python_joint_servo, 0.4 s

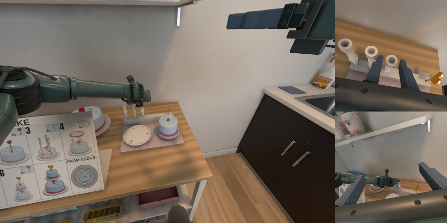R joints 71 55 -23 131 -104 59 33, 421 -130 521, 71 70 -7, 70 -71 -4, 110. L joints 101 26 -119 78 -130 54 94, 695 195 166, 74 19 -64, 29 -96 5, 33. Torso joints 446. Base. Camera 116 6 529, 80 6 -59, 7 -100 0
right.servo_j([1.241, 0.968, -0.402, 2.291, -1.815, 1.022, 0.569])
right.gripper.move(0.110)
left.servo_j([1.758, 0.448, -2.084, 1.360, -2.269, 0.949, 1.632])
left.gripper.move(0.033)
torso.move(0.446)
base.move(0.000, 0.000, 0.000)

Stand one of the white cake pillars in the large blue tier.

right.servo_j([1.242, 0.968, -0.402, 2.290, -1.814, 1.023, 0.568])
left.servo_j([1.729, 0.423, -2.092, 1.285, -2.263, 0.905, 1.611])
